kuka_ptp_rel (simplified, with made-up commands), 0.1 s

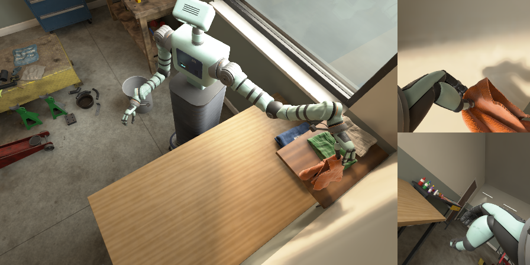R joints -1 8 -10 110 18 -37 21, 486 -163 173, 57 26 -78, 81 0 59, 42, tips 13 12 105, 18 67 105, 4 67 105. L joints 6 76 77 68 55 -87 16, 190 874 575, 30 48 -83, -44 -70 -56, 6, tips 14 -26 105, 18 -51 108, 4 -38 98. Torso joints 378. Base. Camera 788 598 1342, -39 -28 -88, -61 79 3

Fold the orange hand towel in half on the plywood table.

R: GRIP(42.6)
L: PTP_REL {A1 0.23, A2 -0.95, A3 -0.48, A4 3.07, A5 1.61, A6 -3.03, A7 2.06}
L: GRIP(0.0)
